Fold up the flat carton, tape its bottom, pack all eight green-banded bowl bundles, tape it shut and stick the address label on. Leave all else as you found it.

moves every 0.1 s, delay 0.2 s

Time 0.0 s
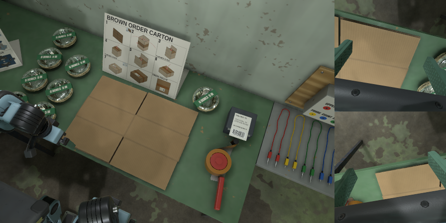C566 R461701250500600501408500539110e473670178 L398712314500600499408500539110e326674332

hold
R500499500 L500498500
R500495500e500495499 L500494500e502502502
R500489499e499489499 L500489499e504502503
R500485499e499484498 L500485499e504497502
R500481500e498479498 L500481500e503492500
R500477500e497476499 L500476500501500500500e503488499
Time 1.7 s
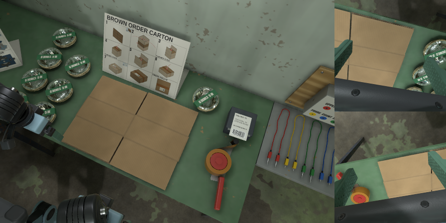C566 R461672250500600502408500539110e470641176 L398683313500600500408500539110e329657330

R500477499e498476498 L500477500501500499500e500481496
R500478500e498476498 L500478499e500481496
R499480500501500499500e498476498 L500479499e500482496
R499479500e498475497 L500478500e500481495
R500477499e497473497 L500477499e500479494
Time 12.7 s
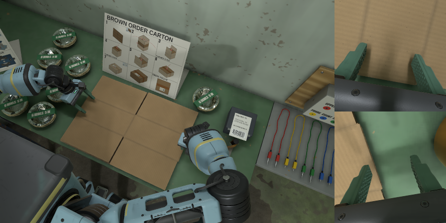C566 R527753316500600501591500460060e536645261 L405754370539591483460500408070e310696357

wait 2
L500500500
L500503500
L500505500
L500506500
L500506500
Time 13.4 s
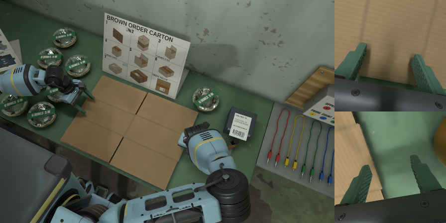C566 R527753315500600500591500460060e536645261 L405755369539591483460500408070e310697357

L500506500
L500506500
L500506500
L500506499
L500506500
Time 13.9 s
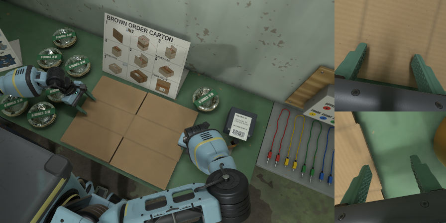C566 R527753315500600500591500460060e536645261 L405758370539591483460500408070e311698356

L500506500
L500506500
L500506500
L500500500
hold
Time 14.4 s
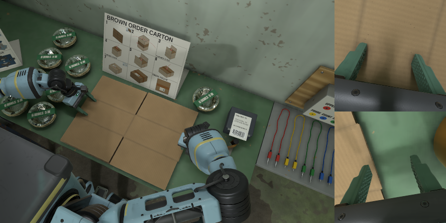C566 R527753315500600500591500460060e536645261 L405760369539590483460500408070e311699355

hold
hold
hold
hold
R500502500 L500505501
R500503500e501506498 L499509501
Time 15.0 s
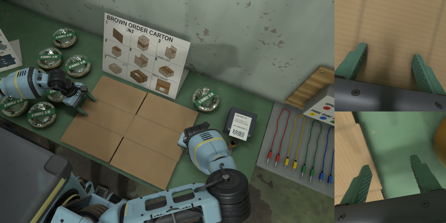C566 R527753315500600500591500460060e536645261 L405760369539591483460500408070e311699355

R500504500e501507497 L494510503
R500505500e501508496 L487510506
R500504501e501507496 L481510509
R499503501e501507497 L479510510
R499503502e501507497 L485509506
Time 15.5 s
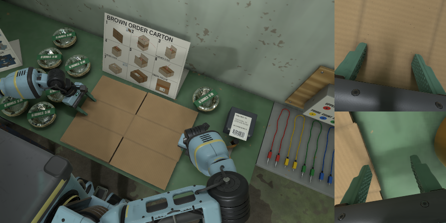C566 R527755315500600500592500460060e537648259 L403760370540590482460500408070e309698355

R500503501e501507497 L493506502
R500503501e501506497 L498500499
R500503500e501506497 L496495500
R499502500e500506498 L483495506
R499503500e500506498 L471499511501500500500
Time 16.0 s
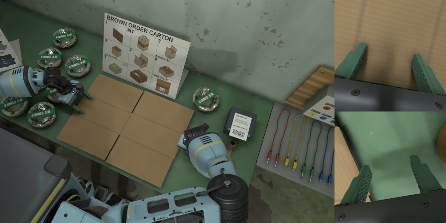C566 R527757315500600500592500460060e537652258 L399760372539590482460499408070e307697355

L477502508501500500500
R500502499 L491502502
hold
hold
R497502502 L497502503
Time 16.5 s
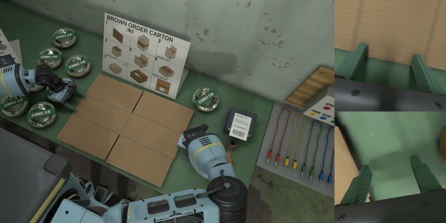C566 R526758315500600500591500460060e537653257 L390759375539591483460501408070e301694353

R494504505e499506505 L493503505
R495509504e499510504 L495505503
R499512501e499511503 L498505501
R501508500e499507501
L500501500
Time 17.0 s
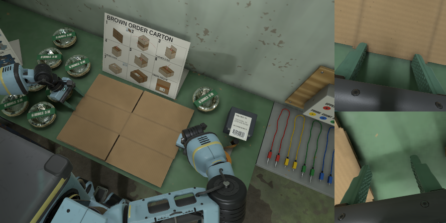C566 R525761316500600500592500460060e537657259 L389761376539591483460501408070e300694353

hold
R499501499 L500502499
hold
hold
R499500500
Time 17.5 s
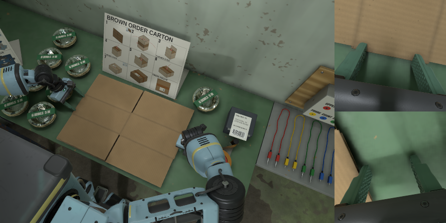C566 R525762316500600500592500460060e537657259 L389761376539591483460501408070e300694353

R497500501
R495501502
R495501503 L500500500
R494500503e500504502
R501500500e500500499
hold
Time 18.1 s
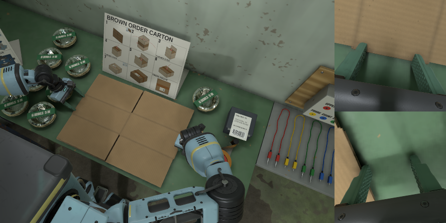C566 R523762317500600500591500460060e537658260 L389761376539591483460500409070e300694353

hold
hold
hold
hold
R498500501 L501503498
R496500502500499500500e500504500 L503505497
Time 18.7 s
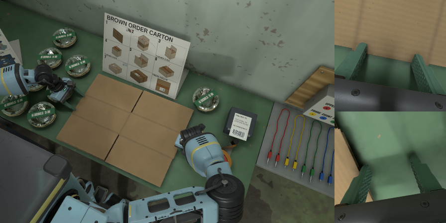C566 R524762317500600500592500460060e536657259 L389761376539591483460500408070e300694353

R494497503e500505498 L504505496
R493492503e501502497 L506506496
R490486505500500501500e501497498 L507506495
R488482506 L509505495500499499500
R487477507 L510505494
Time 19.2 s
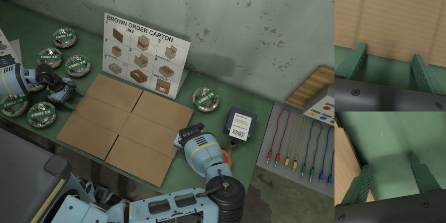C566 R523759317502600499592498460058e537658258 L389761376537591483459500409070e301694353

R486473508 L511505494
R488469507 L512505493
R490465506 L513505493
R492462505 L514505492
R493461504e501484491 L515504491
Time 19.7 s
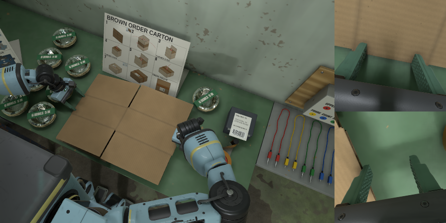C566 R521745318501600499592498460058e538653254 L389761376536592484460500408070e302694354

R492462504501499501500 L517502490
R491463505 L518501491
R489463506 L519499490
R486464507 L521497489
R483467508 L522495489499500497500
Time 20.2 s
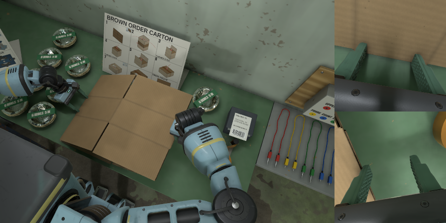C566 R518724320501600500592499460059e538646250 L395760373537591484460500408070e305696354

R479470509 L522493490498500496500
R476475510501500503500 L521492490497500492500
R473479511502500506500e497489510 L521491490495500489500
R470484512502500507500 L519491490494501486500
R468486514503500507500 L516490493493500484500
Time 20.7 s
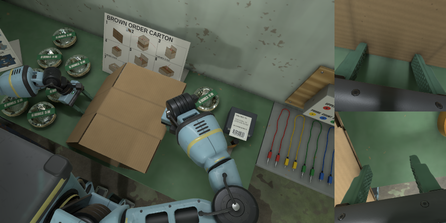C566 R507708324496600501592504460060e537640253 L403757370544588481460500408070e307697354

R467489514504500508500 L510488495492500482500
R466493514504500510500 L506486497491500480500
R464498515505500514500 L503484498491500480500
R464502516507500517500 L500482500492500482500
R467509514509500520500e502514499 L498479501492500483500
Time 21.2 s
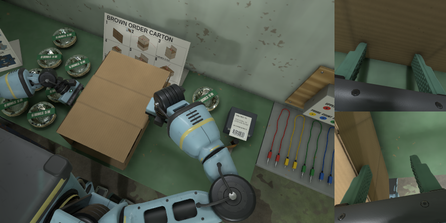C566 R490703332479597509589523461060e536639259 L407750367569565470460500408070e303700349

R470516512510500523500 L495477502492500482500
R476524509511500527500 L494475502493500483500
R482529507512500530500 L496474502493500484500
R490531504513501530500 L500475501493500485500
R496531503513501529500 L502478499494500486500
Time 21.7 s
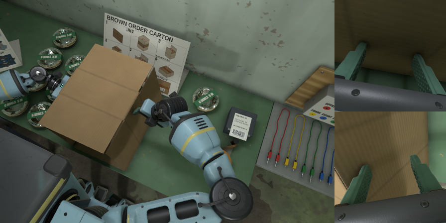C566 R475712338439575525569566470060e538653255 L405737369585537463460500408070e298703343

R499529502512501528500 L504483498494500487500
R499528501512501528500 L505488497494500487500
R498524501512501527500 L507493497494500486500
R498518501512501527500 L508497497494500486500
R498512501510501523500 L508499496495500489500
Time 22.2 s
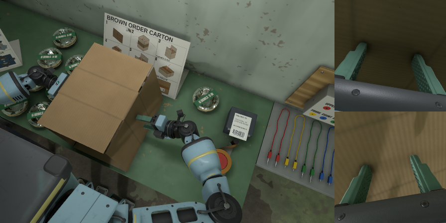C566 R474726339412528538525596488061e534677249 L406729368591511461460500408070e301709339

R497507501507500515500 L508500496
R495503502504500508500 L508500496
R492502502 L508500496
L508500496
R490501502 L508500495499501499500
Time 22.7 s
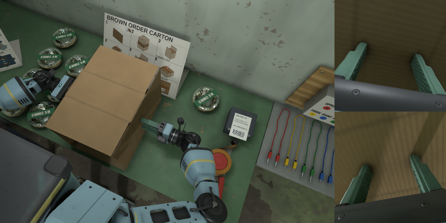C566 R474729339409500541500600500060e529689251 L408729368592501461461500408070e304713337

hold
hold
R491495501498499501500 L509493494498501500500
R491487500496500502500 L510485494496502501500
R492479498494501503500e507487494 L512479495493503503500
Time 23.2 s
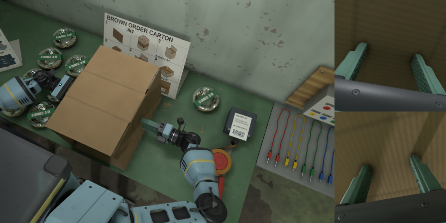C566 R474728339409501541500600499060e530689250 L408729368592501460460499408070e304713337

R493476496492502504500e508484491 L514477494491504504500
R493474494489502506500e507483487 L516475494488505505500
R494472492486503507500e507482484 L517473494485506506500
R494472490483504508500e507478482 L518472494482506507500
R495473489480504507500 L520473493480506506500
